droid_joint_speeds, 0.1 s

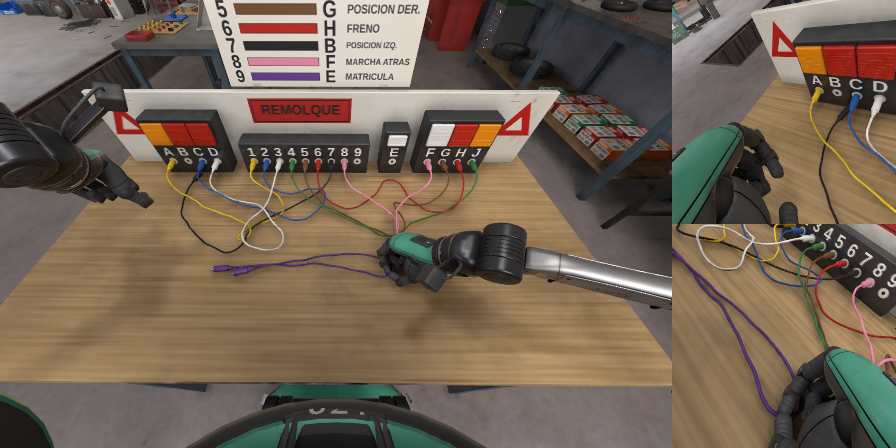R joints 54 74 -77 137 -134 42 -132, 348 -109 -4, -12 22 -97, 87 49 0, 0, tips 18 39 107, 19 51 108, 6 45 63, -10 43 57, -22 42 51. L joints 130 92 -123 135 -129 82 -79, 435 351 139, 19 -16 -97, -64 -77 0, 13, tips 17 -27 106, 18 -67 108, 6 -44 74, -10 -41 66, -22 -39 59. Torso joints 256. Base. Head 0 46. Camera 128 0 451, 61 0 -79, 0 -100 0

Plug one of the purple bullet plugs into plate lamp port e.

[0.00, 0.00, 0.00, 0.01, -0.01, 0.00, 0.01, 0.96, -0.005, -0.085, 0.024, -0.014, 0.092, 0.024, 0.000, 0.003, 0.012, 0.001, -0.005, 0.026, 0.001, -0.003, 0.033, 0.00, 0.01, 0.00, 0.01, 0.00, 0.00, 0.00, 0.86, 0.000, 0.000, 0.000, 0.000, 0.000, 0.000, 0.000, 0.000, 0.000, 0.000, 0.000, 0.000, 0.000, 0.000, 0.000, 0.000, 0.000, 0.000, 0.00, 0.00, 0.00]
